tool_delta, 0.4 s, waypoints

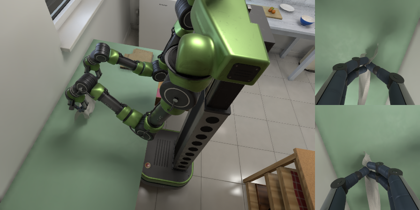R -308 869 786, -7 100 2, 97 7 -21, 0, tips 0 -5 142, 12 7 145, -12 6 144. L -341 869 560, -7 100 1, -99 -7 8, 0, tips 0 6 142, 12 -6 144, -12 -7 145. Base. Camera 1190, 8 82 57, 100 -9 0

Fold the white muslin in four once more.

R497476506508500500500t500513494i500488495m500489495 L499524506492500500500t500486493i500510496m500512495 B500500500
